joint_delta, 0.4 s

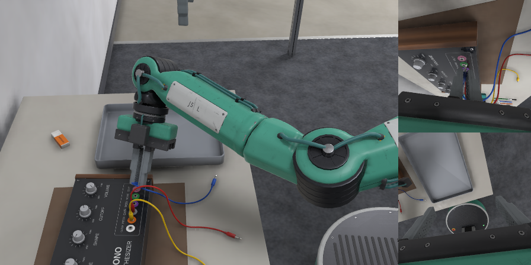R joints 105 17 -93 65 -78 97 -132, 711 -91 303, 0 0 -100, 0 -100 0, 110. L joints 73 17 -72 59 38 -105 -70, 775 238 87, 14 53 -83, -97 24 0, 7. Torso joints 608. Camera 602 846 732, 7 -76 -64, -100 -9 0

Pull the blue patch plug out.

L507471407495399478513499
